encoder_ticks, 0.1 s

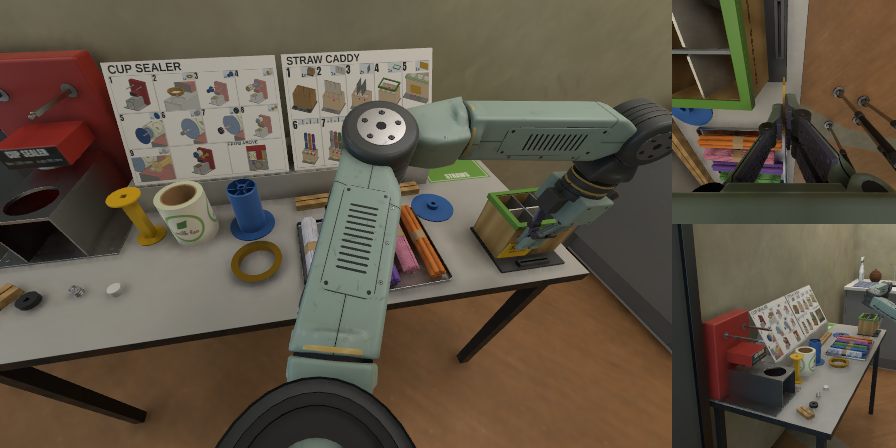R joints 15 110 91 86 73 95 -10, 524 -467 129, 7 7 -99, -100 1 -7, 2. Torso joints 569. Base. Camera 235 -15 550, 69 -12 -72, -17 -98 0
2222,3302,3088,3027,2880,3125,1930,2,569,0,0,2048

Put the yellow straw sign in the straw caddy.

2221,3302,3088,3027,2880,3125,1930,0,569,-6,-26,2048
